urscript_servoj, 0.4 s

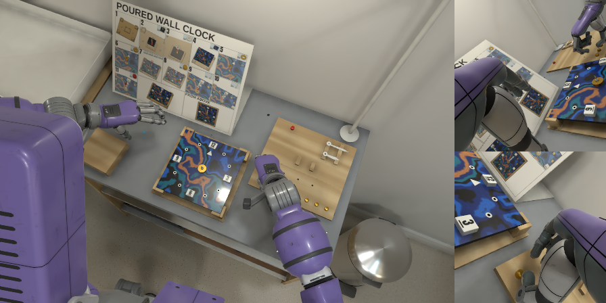R joints 49 58 -40 107 48 -47 16, 506 -239 31, 7 3 -100, 91 40 7, 11, tips 17 28 106, 18 65 108, 6 43 74, -10 40 66. L joints 107 60 -104 111 86 -14 -8, 512 100 139, 21 -31 -93, -53 76 -37, 96, tips 15 9 124, 21 -102 125, 4 -102 125, -12 -103 122. Torso joints 440. Base. Camera 152 -238 1033, 37 11 -92, 28 -96 0
servoj([0.8475, 1.0089, -0.7032, 1.8690, 0.8402, -0.8239, 0.2759]) # right
rq_move(226) # right
set_thumb([0.017, 0.028, 0.106]) # right
set_index([0.018, 0.065, 0.108]) # right
set_middle([0.006, 0.043, 0.074]) # right
set_ring([-0.010, 0.040, 0.066]) # right
servoj([1.8721, 1.0471, -1.8093, 1.9353, 1.5035, -0.2378, -0.1458]) # left
rq_move(0) # left
set_thumb([0.015, 0.009, 0.124]) # left
set_index([0.021, -0.102, 0.125]) # left
set_middle([0.004, -0.102, 0.125]) # left
set_ring([-0.012, -0.103, 0.122]) # left
set_torso([0.440])
set_base([0.000, 0.000, 0.0000])

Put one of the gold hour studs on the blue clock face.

servoj([0.8188, 0.9810, -0.7169, 1.8232, 0.8086, -0.7774, 0.2634]) # right
rq_move(225) # right
set_middle([0.007, 0.043, 0.075]) # right
set_ring([-0.010, 0.040, 0.065]) # right
set_thumb([0.015, 0.008, 0.124]) # left
set_index([0.021, -0.102, 0.126]) # left
